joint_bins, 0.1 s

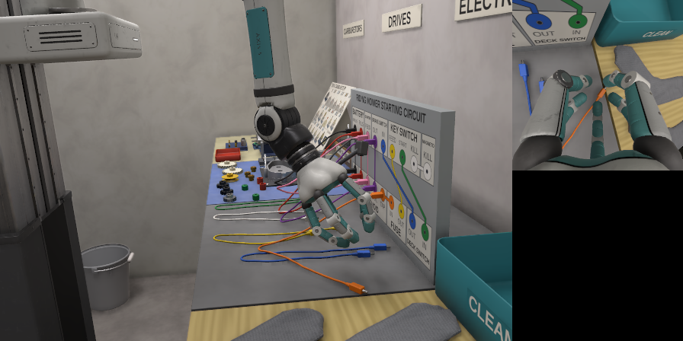R joints 14 71 105 27 -36 111, 583 -203 97, 49 -40 -77, -82 -51 -26, 38, tips 0 -27 147, 26 -8 147, 15 22 147, -16 22 147, -26 -8 147. Torso joints 946. Base. Camera 375 -941 416, 5 97 -25, 100 -6 -6

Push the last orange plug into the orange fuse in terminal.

131 134 120 142 131 119 62 128 128 128 128 128 128 128 128 128 128 128 128 128 128 128 128 128 128 128
